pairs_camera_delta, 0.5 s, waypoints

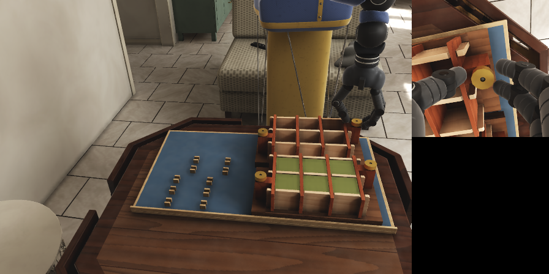R 452 -55 1115, 8 82 56, 90 19 -39, 35, tips 0 -29 176, 15 28 178, -15 28 178. Camera 1493, -8 -82 -57

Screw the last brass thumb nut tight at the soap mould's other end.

position x=-11 y=-65 z=-22 rotation rx=-7.3 ry=+1.8 rz=-1.6 grip=+1 thumb thumb_x=+0 thumb_y=-1 thumb_z=+0 index index_x=+0 index_y=+0 index_z=+0 middle middle_x=+0 middle_y=+0 middle_z=+0
